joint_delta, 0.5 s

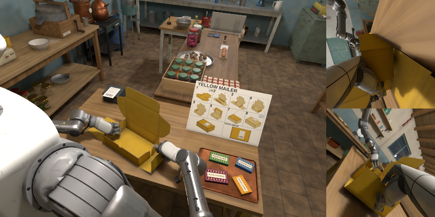R joints 12 43 -30 109 94 -42 -70, 532 -137 75, 30 46 -84, 8 86 50, 9, tips 17 32 123, 18 68 123, 7 46 79, -11 43 71. L joints 11 46 -49 107 36 -14 -68, 585 175 40, 85 -11 -51, 14 99 1, 0, tips 18 -43 122, 20 -56 123, 7 -48 67, -11 -46 60. Torso joints 811. Base. Camera -33 -444 885, 68 37 -63, 51 -86 5

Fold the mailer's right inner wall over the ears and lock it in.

R557531400561215444747497t500499500i501491500m500500501r500500500 L495497495488495525484500t503475487i505523483r500501500 B500500500
